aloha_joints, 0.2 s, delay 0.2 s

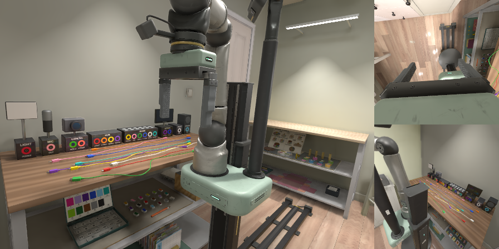R joints -27 4 2 98 0 78 29, 413 207 312, 0 0 -100, 0 -100 0, 110. Torso joints 467. Base. Camera 685 491 364, -70 -70 -17, -71 70 6
[-0.473, 0.074, 0.037, 1.706, -0.003, 1.362, 0.512, 1.00, 0.467, 0.000, 0.000, 0.000]

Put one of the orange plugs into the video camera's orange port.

[-0.474, 0.070, 0.038, 1.709, -0.003, 1.361, 0.513, 1.00, 0.467, 0.031, 0.000, 0.000]
